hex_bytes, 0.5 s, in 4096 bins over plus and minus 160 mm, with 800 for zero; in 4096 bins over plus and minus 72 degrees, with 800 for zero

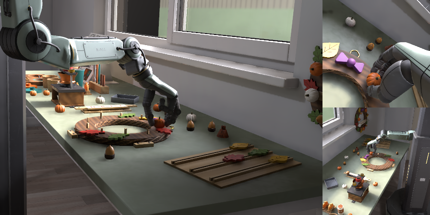R 13 330 1382, 1 100 0, 95 -1 31, 29, tips 19 30 148, 31 78 149, 7 77 148, -13 51 67. Base. Camera 380, 1 20 98, 100 -5 0

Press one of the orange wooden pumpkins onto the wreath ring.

8067FF758800800800DF47DF6F588A81A88583980B88F8557F380C7F4800800800
